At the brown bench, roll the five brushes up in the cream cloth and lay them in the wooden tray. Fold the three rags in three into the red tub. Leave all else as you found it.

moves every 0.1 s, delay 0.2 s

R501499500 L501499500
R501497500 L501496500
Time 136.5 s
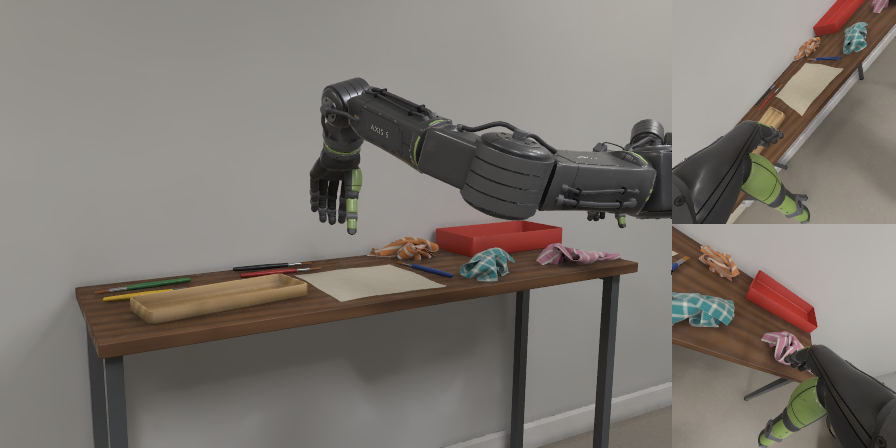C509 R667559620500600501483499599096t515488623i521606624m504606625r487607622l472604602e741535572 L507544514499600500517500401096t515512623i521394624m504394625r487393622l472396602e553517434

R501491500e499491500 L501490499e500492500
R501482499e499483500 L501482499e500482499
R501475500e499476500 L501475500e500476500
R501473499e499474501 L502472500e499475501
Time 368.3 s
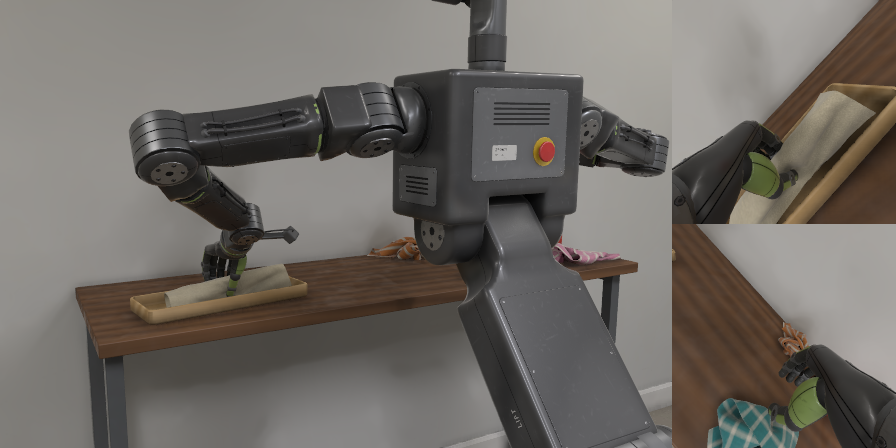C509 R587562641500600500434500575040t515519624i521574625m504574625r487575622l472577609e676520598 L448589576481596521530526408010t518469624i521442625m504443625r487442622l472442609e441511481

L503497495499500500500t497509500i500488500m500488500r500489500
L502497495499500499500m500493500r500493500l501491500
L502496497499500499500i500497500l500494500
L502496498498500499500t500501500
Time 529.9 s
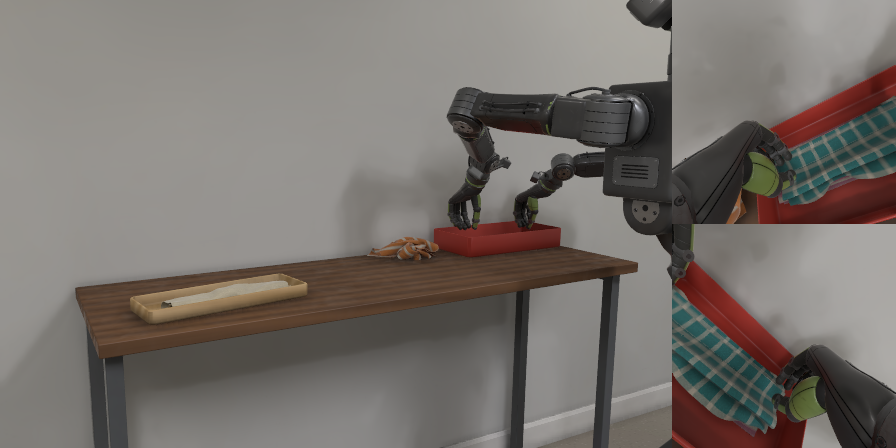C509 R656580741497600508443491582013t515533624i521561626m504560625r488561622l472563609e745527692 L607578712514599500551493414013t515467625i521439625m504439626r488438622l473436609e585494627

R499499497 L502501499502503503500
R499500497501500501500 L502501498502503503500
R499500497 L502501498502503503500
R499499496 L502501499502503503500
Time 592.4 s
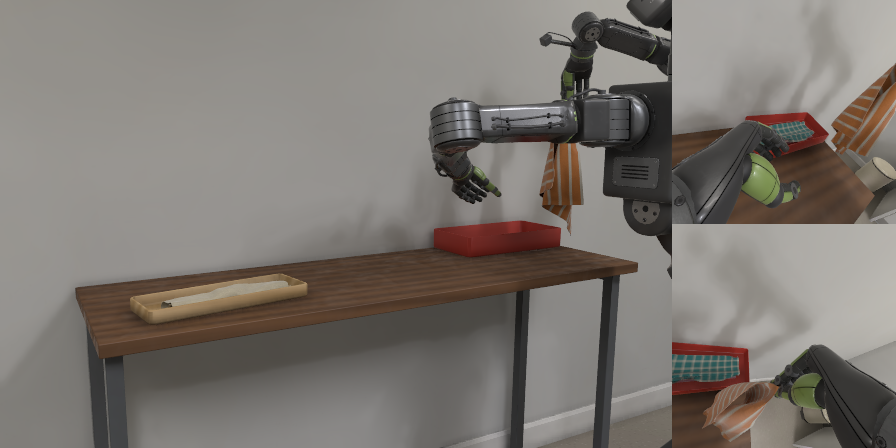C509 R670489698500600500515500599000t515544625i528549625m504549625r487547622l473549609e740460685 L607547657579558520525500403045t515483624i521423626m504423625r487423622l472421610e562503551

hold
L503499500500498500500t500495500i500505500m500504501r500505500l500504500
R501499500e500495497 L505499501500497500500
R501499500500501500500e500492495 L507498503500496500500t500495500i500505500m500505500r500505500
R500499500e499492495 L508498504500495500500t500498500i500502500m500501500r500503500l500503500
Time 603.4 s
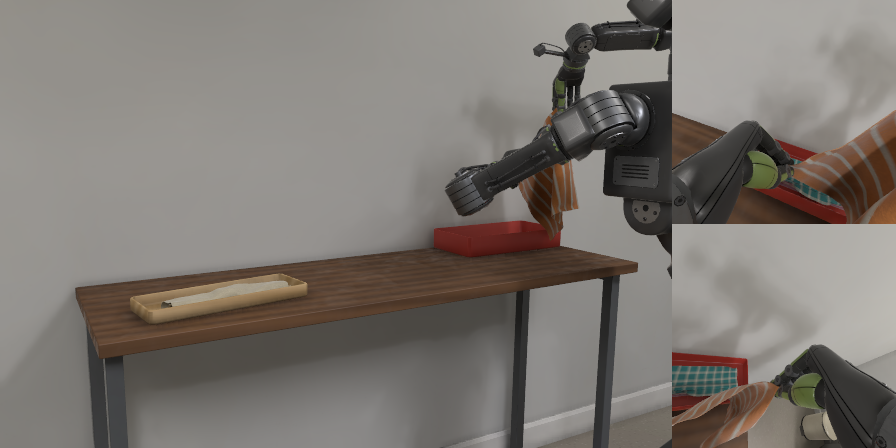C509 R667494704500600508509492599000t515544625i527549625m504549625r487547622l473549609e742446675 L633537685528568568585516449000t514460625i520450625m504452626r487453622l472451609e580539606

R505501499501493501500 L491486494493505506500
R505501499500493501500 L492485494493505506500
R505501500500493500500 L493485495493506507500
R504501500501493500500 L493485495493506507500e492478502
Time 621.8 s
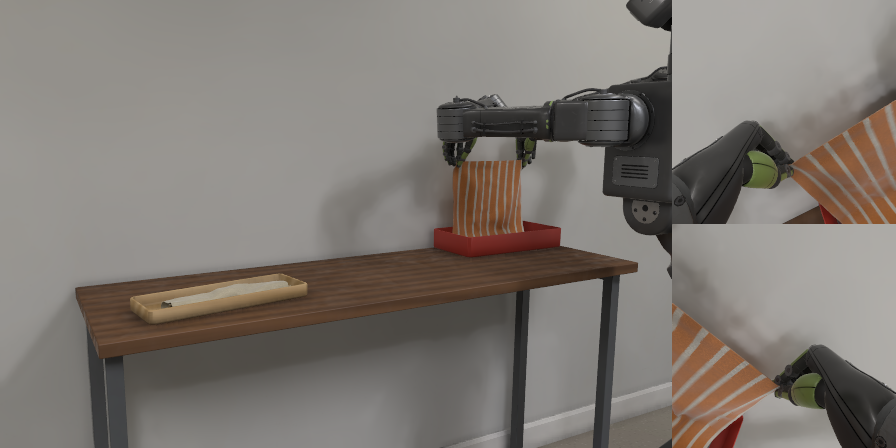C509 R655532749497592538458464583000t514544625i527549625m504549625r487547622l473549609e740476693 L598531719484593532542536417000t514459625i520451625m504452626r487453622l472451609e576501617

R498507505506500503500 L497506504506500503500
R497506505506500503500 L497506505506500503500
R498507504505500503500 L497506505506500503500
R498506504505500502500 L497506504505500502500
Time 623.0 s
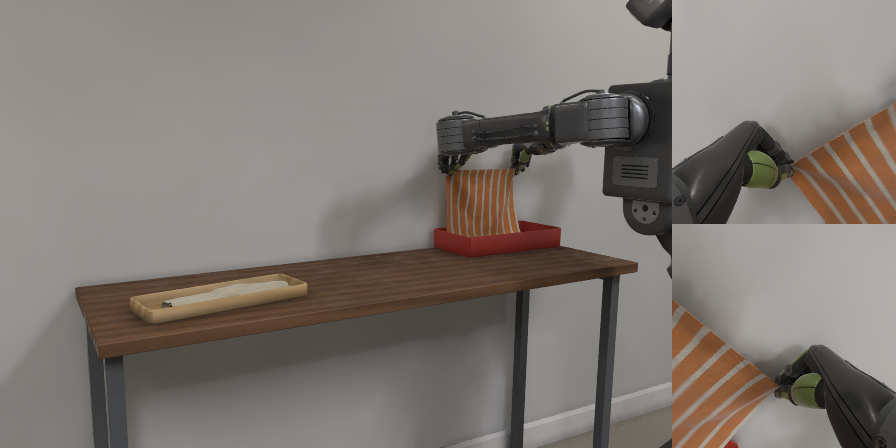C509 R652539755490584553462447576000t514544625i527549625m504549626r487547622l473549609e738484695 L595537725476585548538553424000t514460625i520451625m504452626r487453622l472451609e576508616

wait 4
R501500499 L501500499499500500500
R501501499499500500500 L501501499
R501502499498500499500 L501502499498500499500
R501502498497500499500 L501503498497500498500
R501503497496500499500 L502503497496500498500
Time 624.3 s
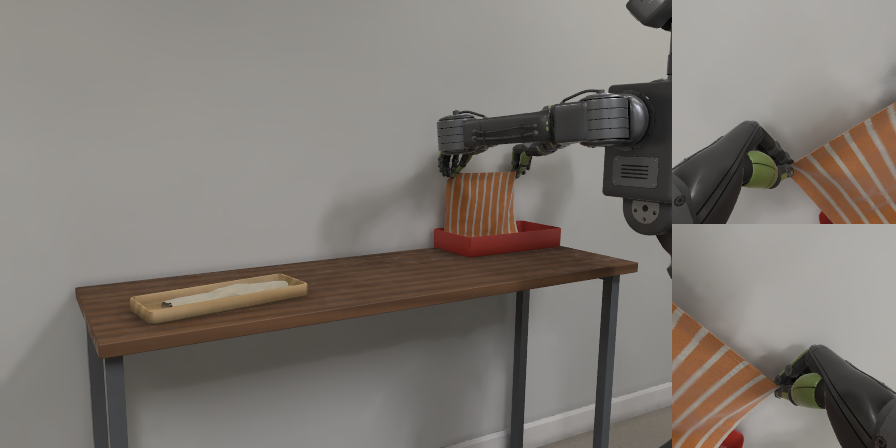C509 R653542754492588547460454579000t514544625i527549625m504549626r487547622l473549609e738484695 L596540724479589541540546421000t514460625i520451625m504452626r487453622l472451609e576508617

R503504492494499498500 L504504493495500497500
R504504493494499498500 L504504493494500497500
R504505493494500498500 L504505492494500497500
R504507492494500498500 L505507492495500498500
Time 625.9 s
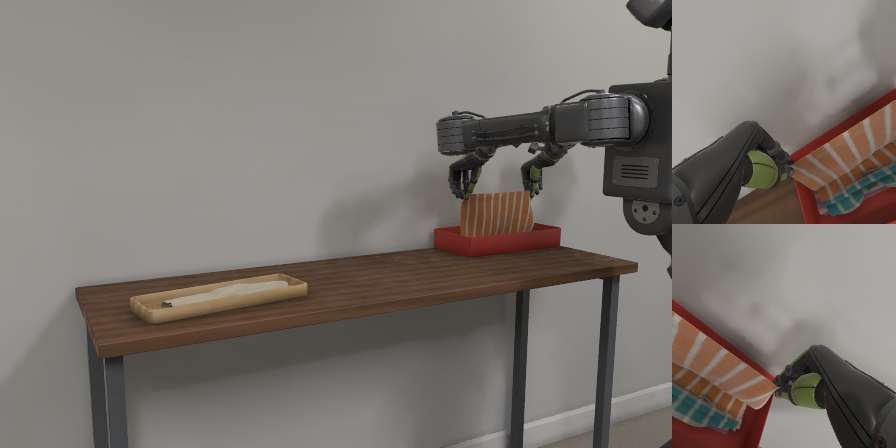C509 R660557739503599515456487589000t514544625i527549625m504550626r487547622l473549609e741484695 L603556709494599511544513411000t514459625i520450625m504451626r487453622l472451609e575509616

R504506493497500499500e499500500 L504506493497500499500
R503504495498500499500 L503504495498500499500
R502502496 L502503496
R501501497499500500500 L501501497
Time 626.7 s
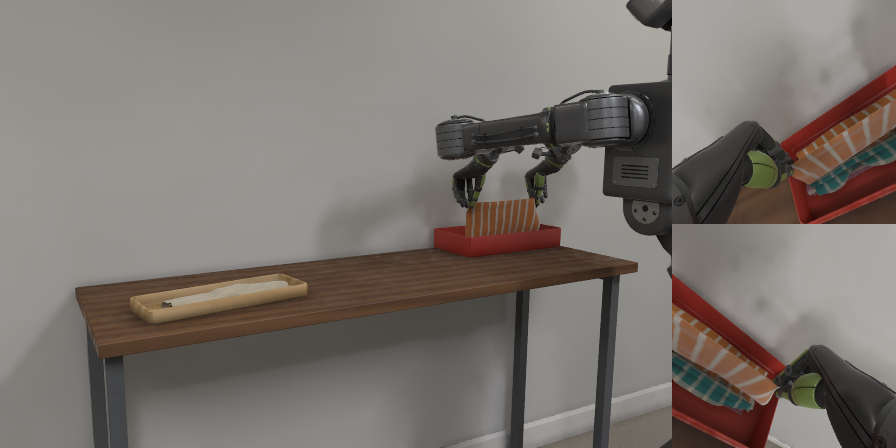C509 R662562735505599510456493589000t514544625i527549625m504550626r487547622l473549609e741485695 L605560705497600506545507411000t514459625i520450625m504451626r487453622l472451609e575511615

R501500498 L501500498499500500500
R501501497499500500500 L501501497
R502502496 L502502496499501500500
R502502496499500500500 L502503496499501499500
R503503495498499500500 L502504495499500499500
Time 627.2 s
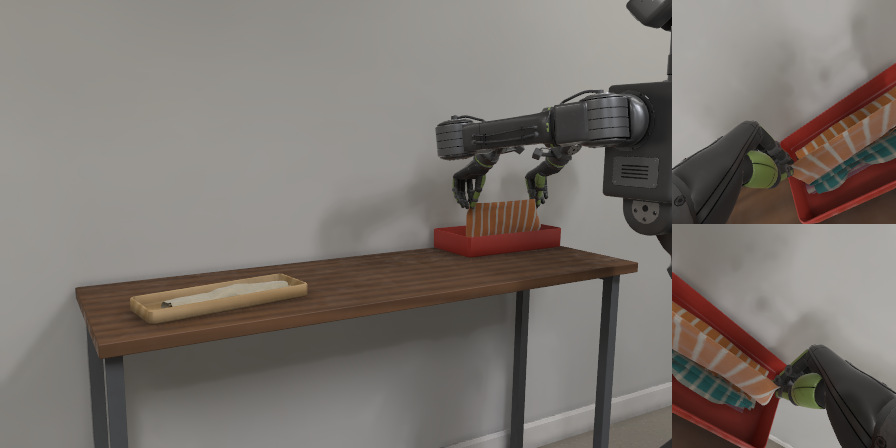C509 R662562734505599509456494589000t514544625i527549625m504550626r487547622l473549609e742485695 L606561704497600505544506411000t514459625i520450625m504451626r487453622l472451609e575511615

R503504495497499500500 L502504495498500499500
R501505498497500499500 L501505498497500499500
R499506502498500499500 L499505501497500498500
R498506504498500499500 L498505504
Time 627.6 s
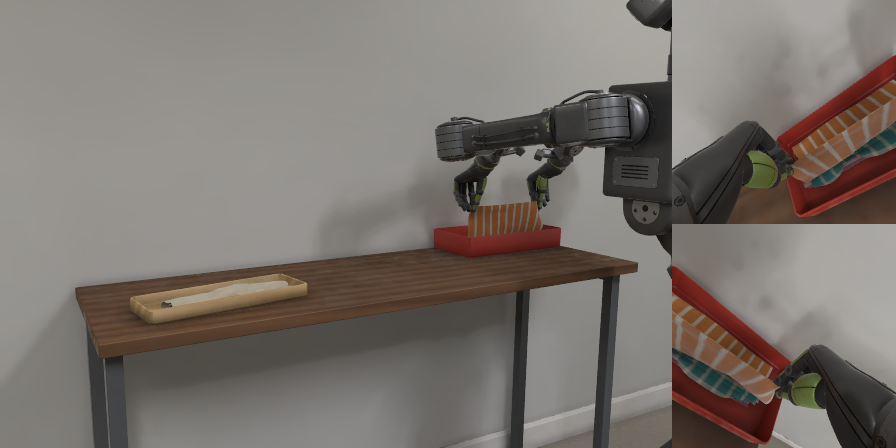C509 R663564733505600506455497589000t514544625i527549625m504550626r487547622l473549609e742486696 L606563703498600502544503410000t514459625i520450625m504451626r487453622l472451609e575512615

R497505505498500500500 L497505506499500499500
R496504506 L497506506
R497505507 L496505506e503499504
R497505507 L496505507
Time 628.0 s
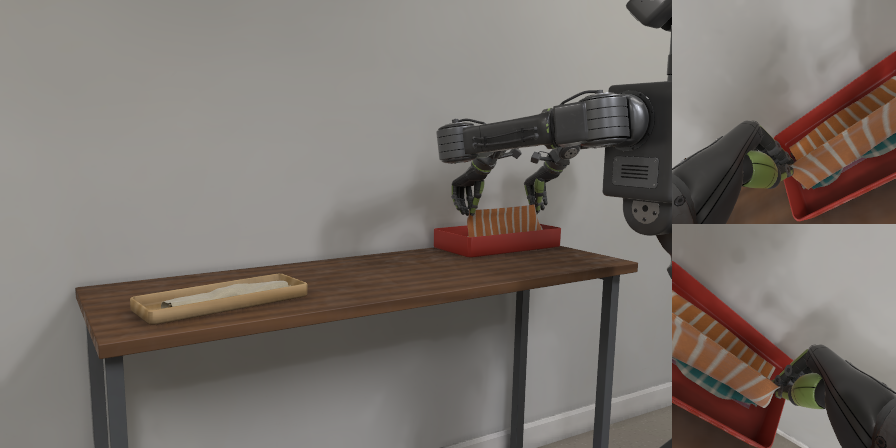C509 R662567735506600503455500589000t514544625i527549625m504550626r487547622l473549609e740488696 L605566705500600500544500410000t514459625i520450625m504451626r487453622l472451609e576513616

R497505507 L497504507
R496505507500500501500 L497506506
R496505506 L496505506
R497505506 L496505507
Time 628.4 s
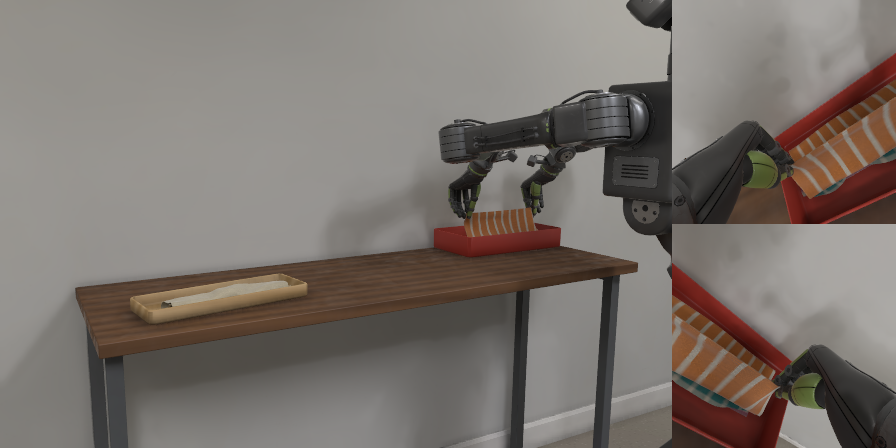C509 R660570739505600503455500589000t514544625i527549625m504550626r487547622l473549609e738491696 L604569709500600500544500410000t514459625i520450625m504451626r487453622l472451609e578514618

R497505507500500501500e492503500 L497506507
R497506506 L497506506
R497505506 L496506506
R497505506 L496505506
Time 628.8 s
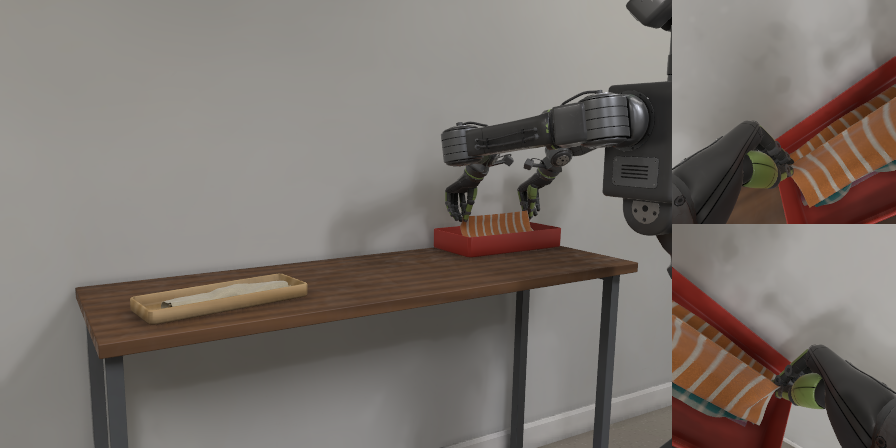C509 R659573742504600502455500589000t514544625i527549625m504550626r487547622l473549609e735492697 L602572712500600500544500410000t514459625i520450625m504451626r487453622l472451609e580515620

R497505506 L497505506
R497505506500500501500 L497505505
R497505506 L497505505
R498504505 L498504504
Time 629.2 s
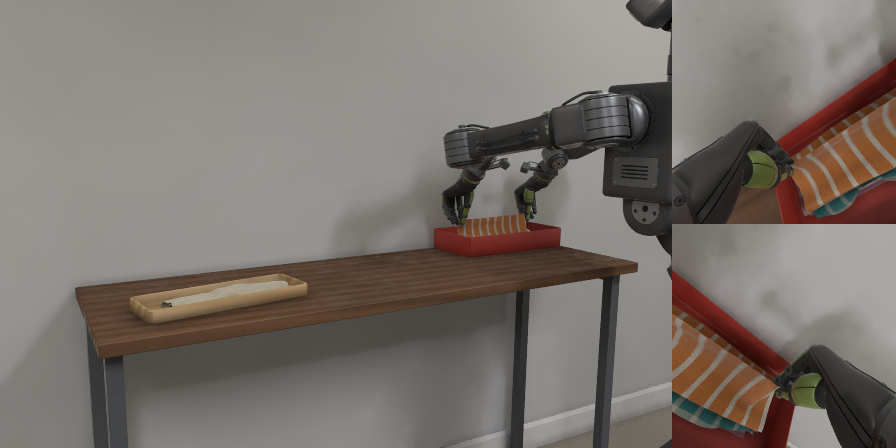C509 R657576745504600502455500589000t514544625i527549625m504550626r487547622l473549609e732495697 L600575715500600500544500410000t514459625i520450625m504451626r487453622l472451609e582517622

R498503503 L499503503
R499502502 L498502502
R499501501 L499501501
L500500500
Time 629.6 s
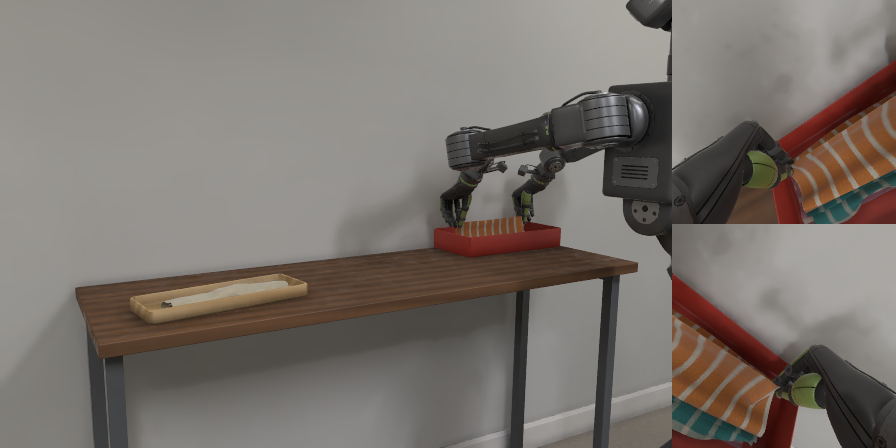C509 R656578747503600502455500589000t514544625i527549625m504550626r487547622l473549609e731497697 L599577717500600500544500410000t514459625i520450625m504451626r487453622l472451609e583518623

hold
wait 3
R500499500 L499499500
R500500500 L499500501
R499501501500501501500 L499501502
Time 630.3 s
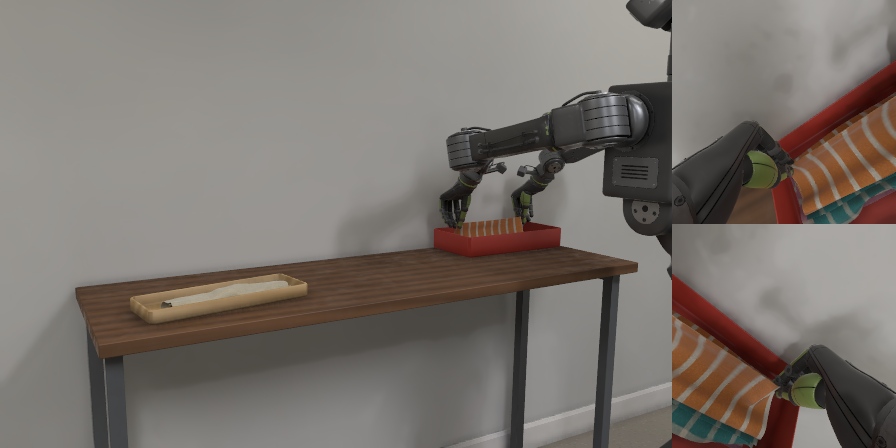C509 R656578748503600502455500589000t514544625i527549625m504550626r487547622l473549609e730497697 L599577717500600500544500410000t514459625i520450625m504451626r487453622l472451609e583518623

R499501502 L499501502
R499501502 L499501502
R500501501 L499501502501500501500
R500501501 L499501501
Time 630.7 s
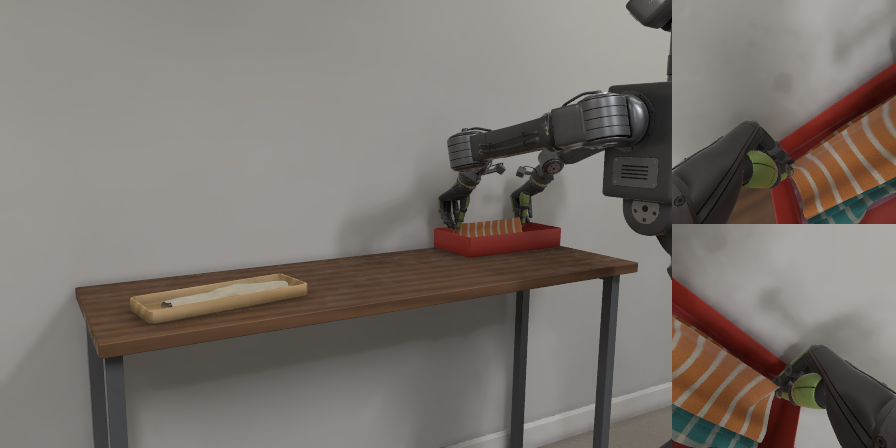C509 R655579749503600502456499590000t514544625i527549625m504550626r487547622l473549609e729499697 L598578719500600500544500410000t514459625i520450625m504451626r487453622l472451609e584518624

R500500500501500501500 L499500501
L499500500
R501499499
hold
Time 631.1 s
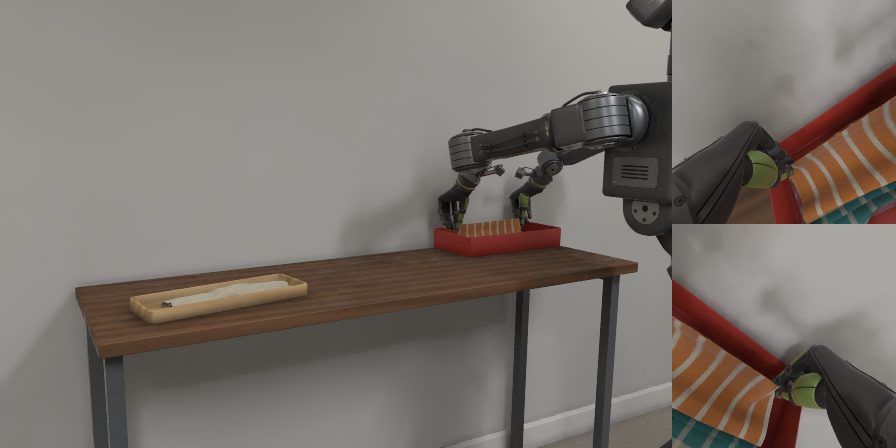C509 R655580749502600503456498590000t514544625i527549625m504550626r487547622l473549609e729499697 L598579720499600501544501410000t514459625i520450625m504451626r487453622l472451609e585519625

hold
R500499499t503523491i493489495m501494496r500502500l499502500 Lt504478491i500511496m500505497r500498500l500498500
Rt502507496i494498498m500503498r500508500l499505500 Lt503492496i501497501m500496499r500492500l499492501
Rt501488499i495511500m500513499r499518500l499516501 Lt501509499i501487501m500486500r499483500l499483501
Rt502483500i496516500m500511499r500515500l500518501 Lt501515499i500483500m500480501r500486500l501486500
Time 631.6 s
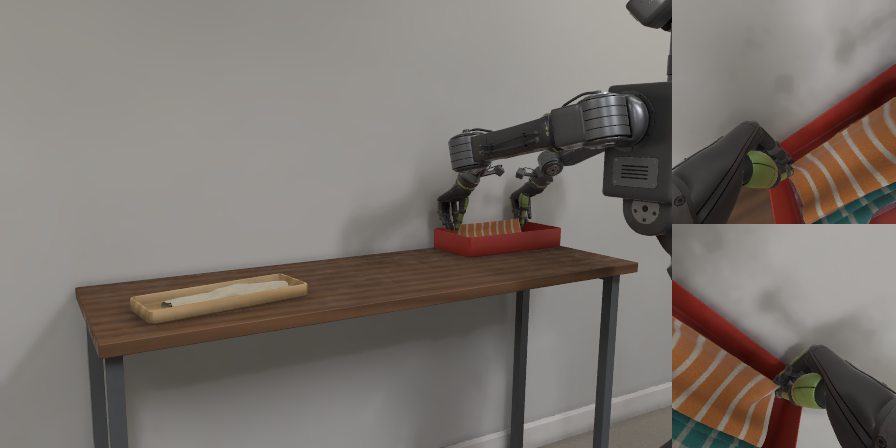C509 R655580749502600503456498590000t514546625i525551626m504552626r487549622l472551609e729499697 L598579720499600501544501410000t514459625i521450626m504450626r487450622l472449609e585519624

Rt502478500i498517500m500514500r501509499l500513500 Lt501518500i499485498m500485499r501492499l501488499
Rt500487500i498510500m500508500r501506500l501507499 Lt500510501i500491499m500493499r501493500l501493499
Rt500495500i499503500m500504500 Li500497500m500499499
Ri500499500 Lt500499500
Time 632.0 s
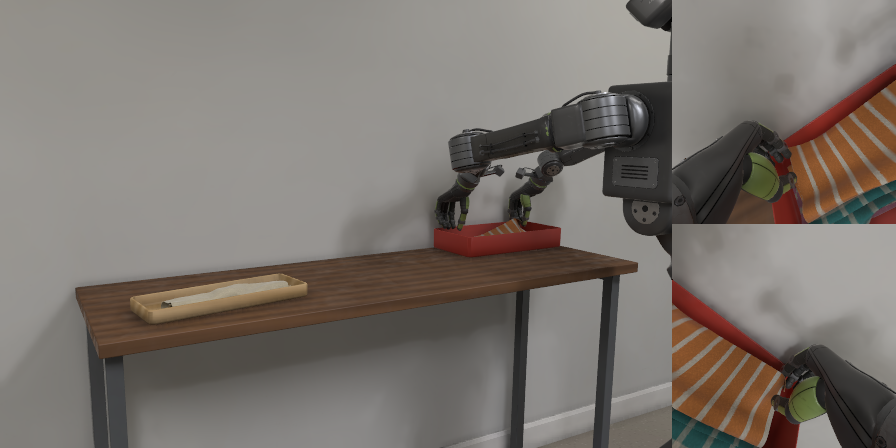C509 R655580749502600503456498590027t515526624i521568626m504567625r488564621l472568609e729499697 L598579720499600501544501410027t515474624i521432625m504432625r488436621l473432609e585519624

Rt500501500l500501500 Lt500499500i500501500m500501500
Rr500501500
hold
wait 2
R501496499 L500496499501500500500
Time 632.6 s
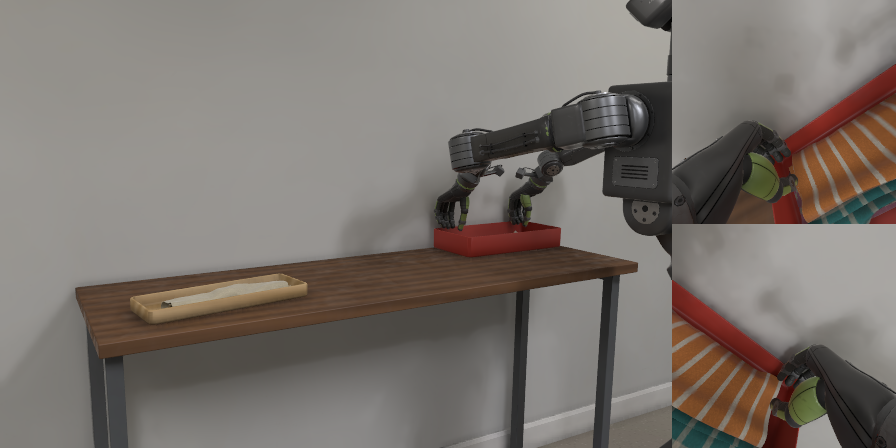C509 R655580749502600503456498590026t515526624i521567626m504568625r488568622l473570609e729499697 L598579720499600501544501410026t515474624i521433625m504433625r488432622l473430609e585519624

R501494499501500501500 L500493499502500500500
R500490499502500501500 L500490499503500501500
R500488498503500502500 L501488498503500502500
R501486498503500502500 L501486498503499502500
R502485498503500502500e504491500 L501485498503499501500e496492497
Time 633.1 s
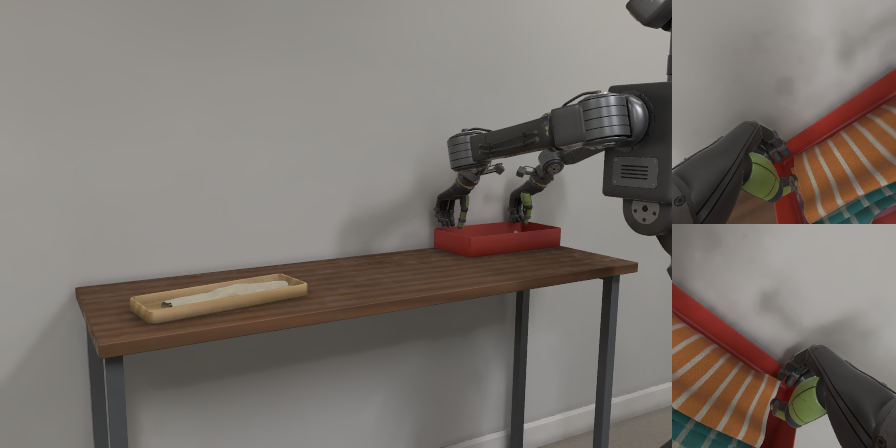C509 R655577750501600505456496590026t515526624i521567626m504567625r488568622l473570609e731498697 L598576720498600504544504410026t515474624i521433625m504433625r488432622l473430609e583518623

R502485499503500502500 L500484497503500501500
R502485498503500502500 L500485496503500502500
R503485497 L501485495503500502500
R504485496502500501500 L501485495503500501500
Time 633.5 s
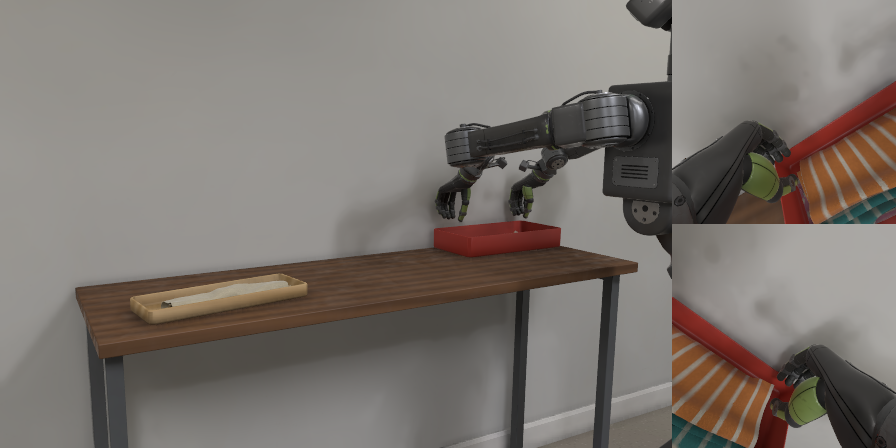C509 R655571750497600510456490589026t515526624i521567626m504567625r488568622l473570609e734494697 L598570719496600508545509411026t515474624i521433625m504433625r488432622l473430609e581515622

R504485496502500502500 L500485494502500501500
R504486496502499502500 L501486494502500501500
R505486496 L501485494502500501500
R505485496501500501500 L501485494
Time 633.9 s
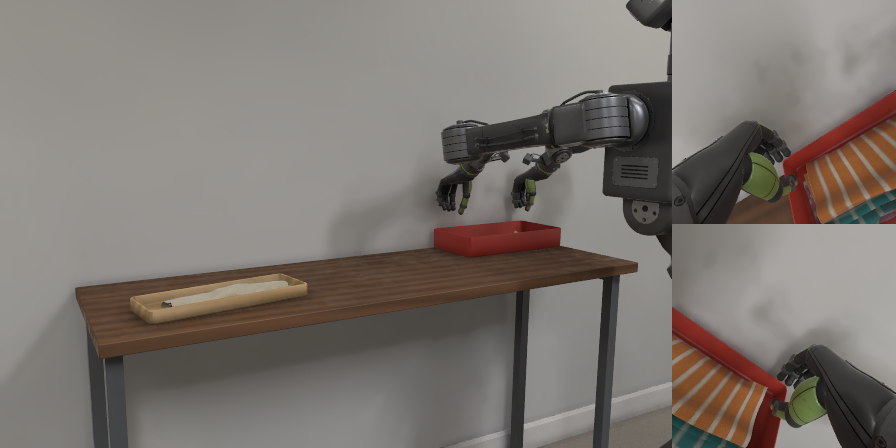C509 R656565748495599512456487589026t515526624i521567626m504567625r488568622l473570609e738491697 L598564718494599512544514411026t515474624i521433625m504433625r488432622l473430609e579513619

R504486496501500501500 L501486494501500501500
R504488496501500501500 L500488494502500501500
R502490497501500501500e502494499 L500491495
R502493498501500501500 L500493497
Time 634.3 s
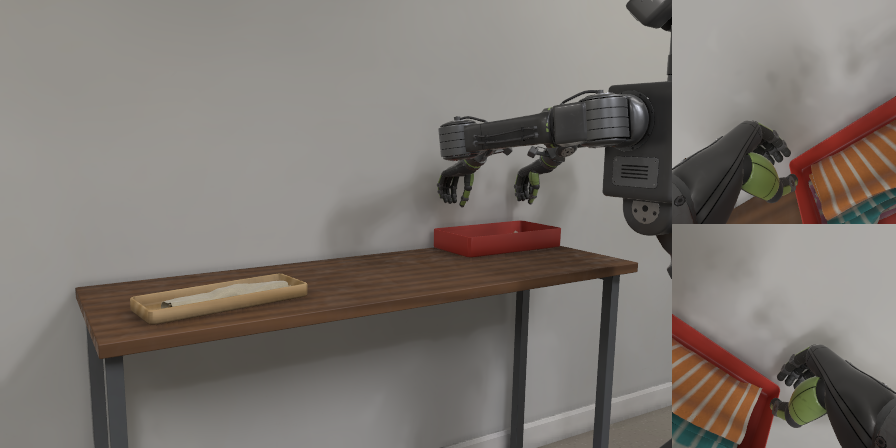C509 R658560747493599514456484588026t515526624i521567626m504567625r488568622l473570609e742489696 L598558716493599515544516412026t515474624i521433625m504433625r488432622l473430609e577511617

hold
hold
L501499499
hold
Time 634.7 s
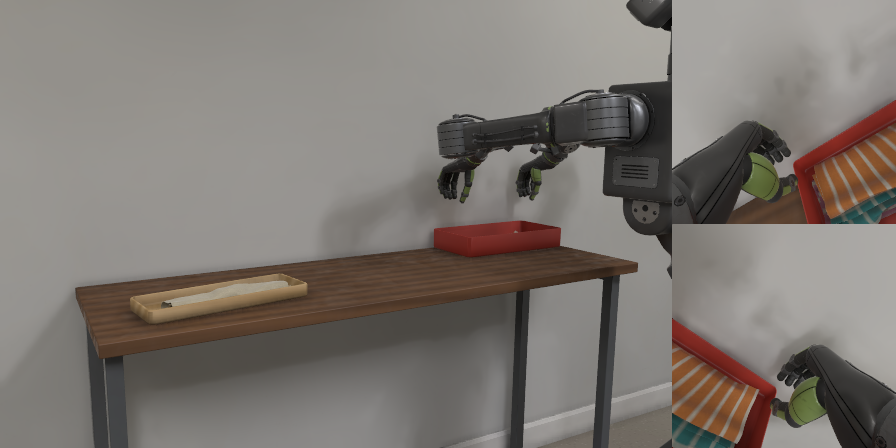C509 R659557747492599515456483588026t515526624i521567626m504567625r488568622l473570609e743487696 L598556715493599516544517412026t515474624i521433625m504433625r488432622l473430609e576510617

hold
R500498498
Rt500494500i500506500m500506500r500506500l500506500 L500499498t500506500i500494500m500494500r500494500l500494500
R502497496t500482500i500518500m500517500r500513501l500518500 L500497496t500518500i500482500m500483500r500488500l500482500
R505496494t500474500i500526499m500525500r500522501l499522499 L500496492t500526500i500474500m500475501r500479501l499479499
R508493491i500520499l500516498 L499494488l500484498
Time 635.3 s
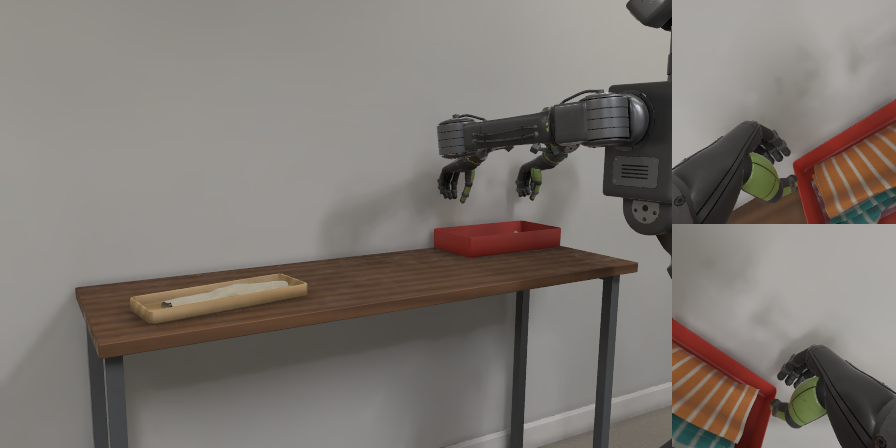C509 R659557746492599515456483588039t515520624i521574626m504574625r488574622l472577610e743487696 L598556714493599515544517412038t515480625i521426626m504426625r488427622l473423610e576510616

R509492489500500499500m500511500r500514499 L499492485m500488500r500485499e493495491
R512490486499500499500i500503500m500504500l500504498 L499490481l501497499e491492488
R514488484 L499489478499500500500l500498499
R515487482 L499489475498500499500l500498499
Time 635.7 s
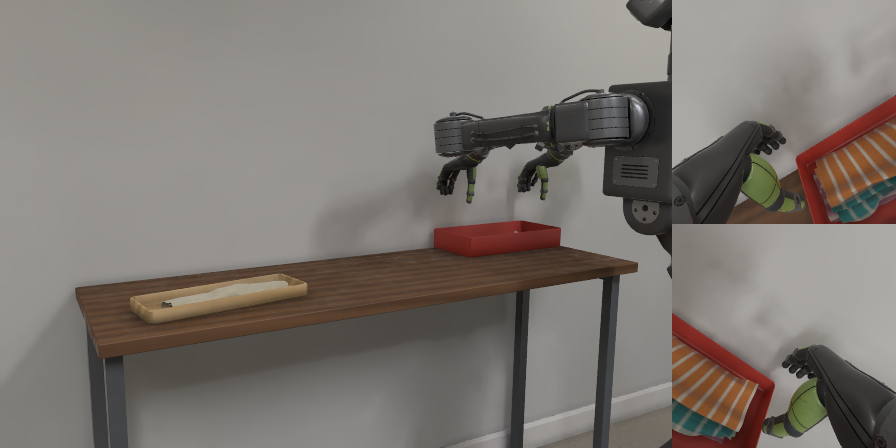C509 R663554742493599515456484588079t515499624i521594625m504594625r488594622l472593608e748485695 L598553708493598516544517412079t515501625i521406625m504406626r488407622l473407608e573508612

R515487482499500500500 L499487475
R516487481e516491494 L498488474499501500500l500498500
R516487481499500499500 L499489475499501500500
R516489481 L499489474
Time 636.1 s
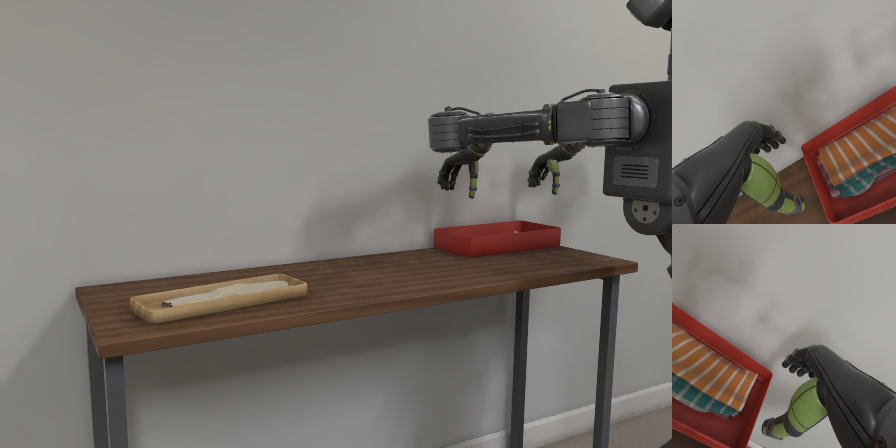C509 R670549735493599514456484588080t515499624i521594625m504594625r488595622l472595606e757481692 L597549698493599514544516412080t515501624i521406625m504405626r488405621l473405607e568506604

R516490482498500499500 L499490474499500499500
R516492481 L500493473498500499500
R516494480499500499500 L501495473
R516495480499500499500 L501495473499500500500
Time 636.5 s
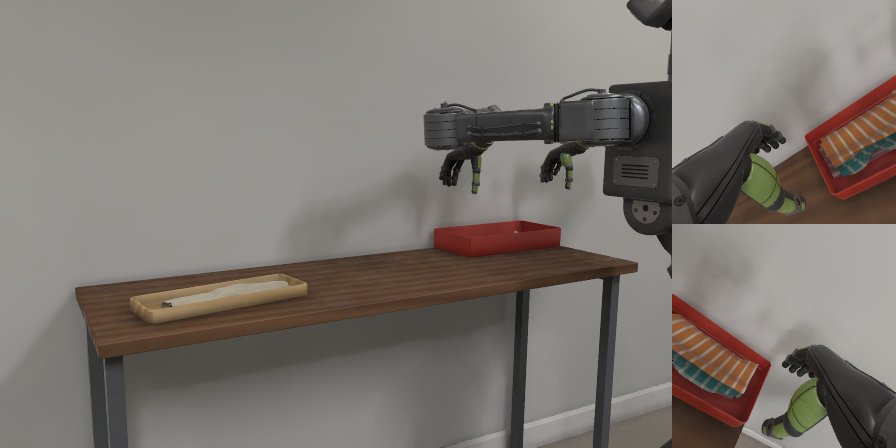C509 R677545727494599512456486589080t515499624i521594625m504594625r488595622l472596606e765480689 L596545687494599513544514411080t515501624i521406625m504405626r488405621l473404606e564504596

R516496480e516497492 L501496473499500500500e494495481
R517496480499500499500 L501496473498500499500
R516496480498500499500 L501496472
R516497480 L501496472
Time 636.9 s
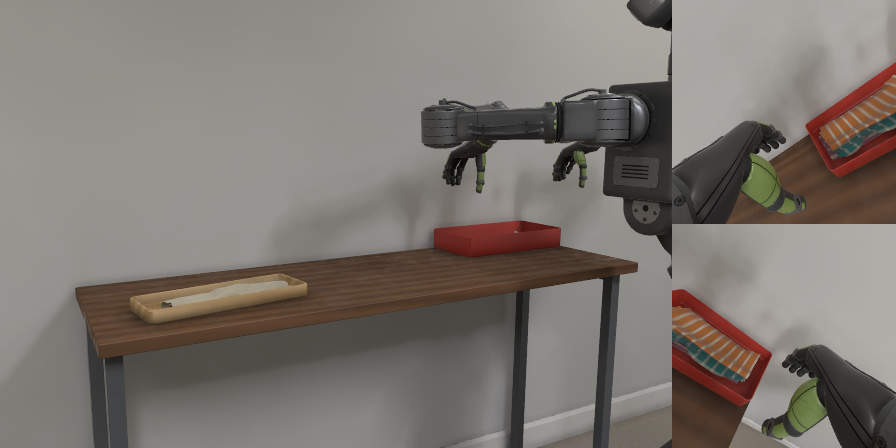C509 R684543718495599512456487589080t515499624i521594625m504594625r488595622l472595606e772479686 L597544675495599511544512411080t515501624i521406625m504405626r488405621l473404606e562503587

R516497480 L501497473499500500500
R516496481499500499500 L501497474498500500500
R515496482 L501497475
R513497484499500500500e512499491 L501497478499500499500
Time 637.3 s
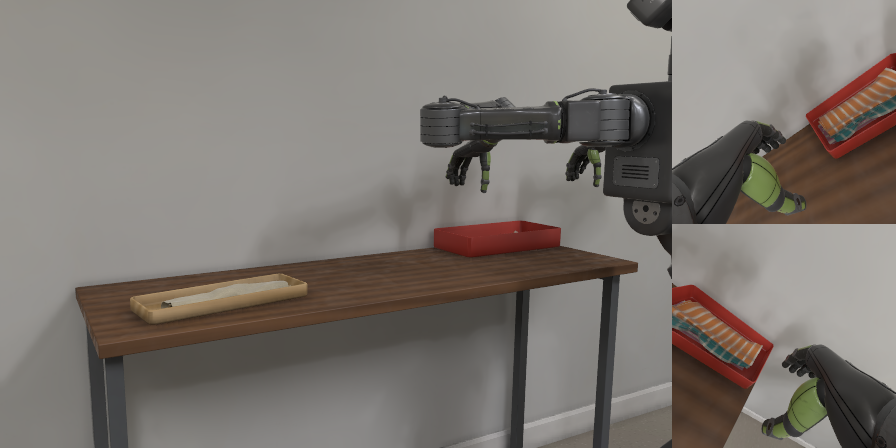C509 R690542710496599510456489589080t515499624i521594625m504594625r488595622l472595606e779481682 L597542663495599509544511411080t515501624i521406625m504405626r488405621l473404606e560502578

R510497487499500500500e510499493 L501497482
R508498490 L501498487
R506499493499500499500 L500498491
R503499496 L500499495499500500500
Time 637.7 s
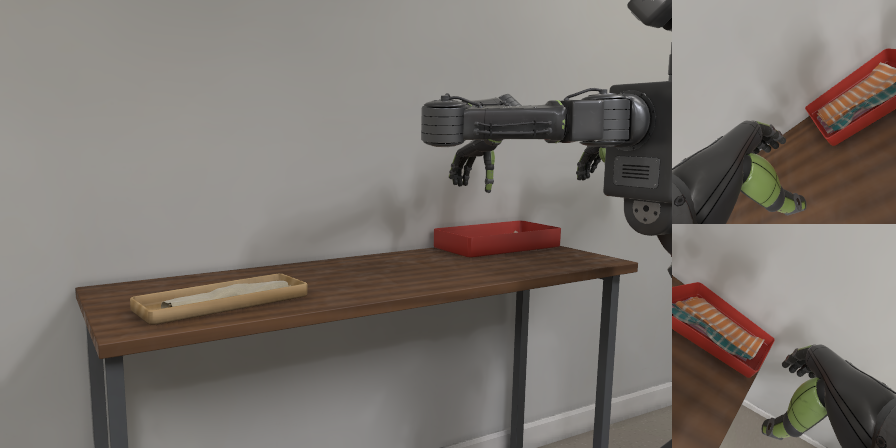C509 R695541704496600509456490589080t515499624i521594625m504594625r488595622l472595606e784481679 L597542655496600509544510411080t515501624i521406625m504405626r488405621l473404606e559502571

hold
L501499499
hold
hold
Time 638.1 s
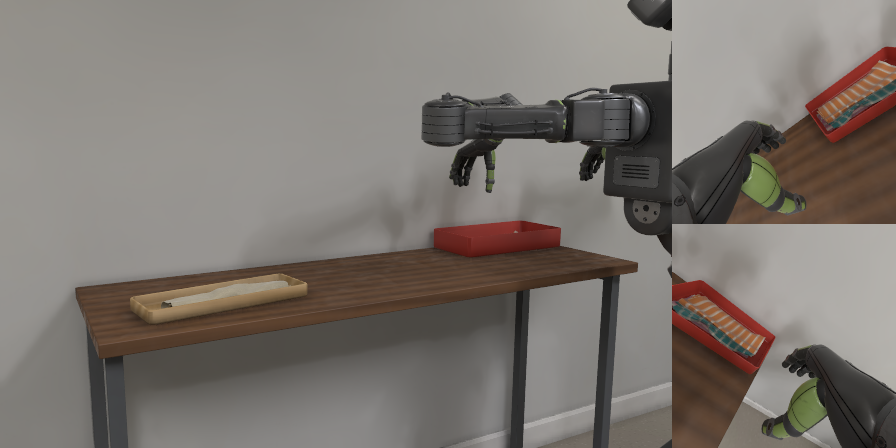C509 R696541703497600508456491589080t515499624i521594625m504594625r488595622l472596606e785481678 L597542654496600508544509411080t515501624i521406625m504405626r488405621l473404606e559501570

hold
hold
hold
hold
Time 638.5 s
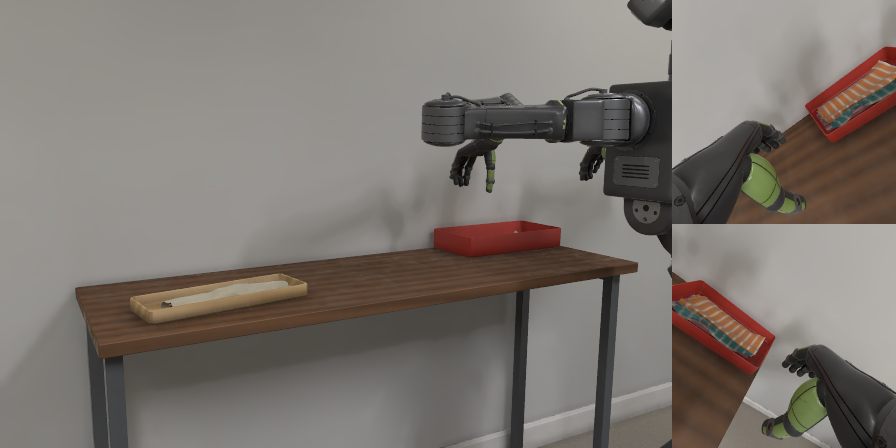C509 R696541703497600508456491589080t515499624i521594625m504594625r488595622l472595606e785481678 L597542654496600508544509411080t515501624i521406625m504405626r488405621l473404606e559501570

hold
hold
hold
hold
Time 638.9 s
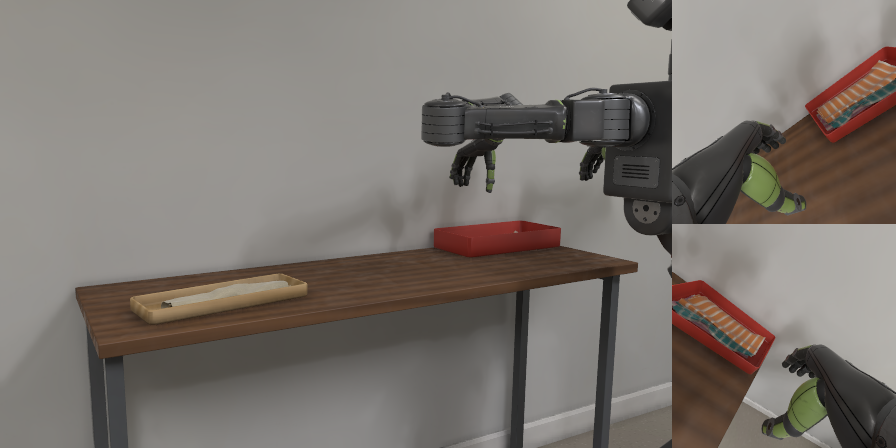C509 R696541703497600508456491589080t515499624i521594625m504594625r488595622l472595606e785481678 L597542654496600508544509411080t515501624i521406625m504405626r488405621l473404606e559501570

done
